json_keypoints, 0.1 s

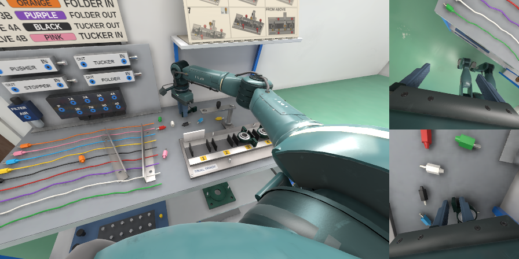R 595 -333 22, 0 0 -100, 100 7 0, 26. L 316 325 188, 0 0 -100, 0 -100 0, 110. Base. Head -35 41. Camera 98 -49 412, 61 -44 -66, -58 -81 0
{"right": {"points": [594.8, -332.9, 141.7, 571.9, -334.4, 21.7, 617.7, -331.1, 21.7]}, "left": {"points": [316.3, 325.6, 308.0, 315.8, 260.3, 188.1, 315.8, 390.3, 187.8]}, "base": [0.0, 0.0, 0.000], "head": [-0.619, 0.720]}

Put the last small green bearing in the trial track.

{"right": {"points": [594.7, -332.8, 141.7, 584.7, -333.4, 21.7, 604.6, -332.0, 21.7]}, "left": {"points": [316.0, 325.5, 307.9, 315.7, 260.3, 188.0, 315.7, 390.3, 187.9]}, "base": [0.0, -0.1, 0.000]}
